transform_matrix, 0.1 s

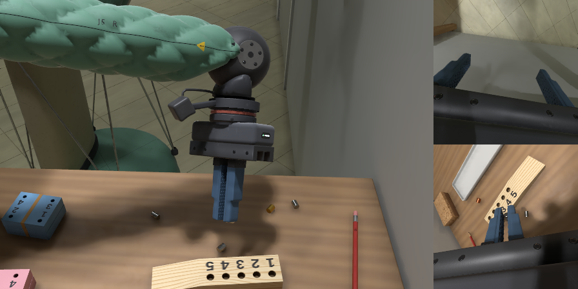R 551 -764 89, 1 -64 -77, -83 42 -36, 8. L 538 -77 310, 0 0 -100, 0 100 0, 110. Camera 611 -1188 564, -13 76 -64, 99 15 -1
right matrix: -0.552 -0.834 0.011 0.551 -0.642 0.417 -0.644 -0.764 0.532 -0.362 -0.765 0.089; gripper: 0.008
left matrix: -1.000 -0.002 -0.002 0.538 -0.002 1.000 0.002 -0.077 0.002 0.002 -1.000 0.310; gripper: 0.110

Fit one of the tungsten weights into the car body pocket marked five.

right matrix: -0.449 -0.893 0.037 0.547 -0.627 0.286 -0.725 -0.778 0.636 -0.349 -0.688 0.089; gripper: 0.000
left matrix: -1.000 -0.002 -0.002 0.538 -0.002 1.000 0.001 -0.077 0.002 0.001 -1.000 0.310
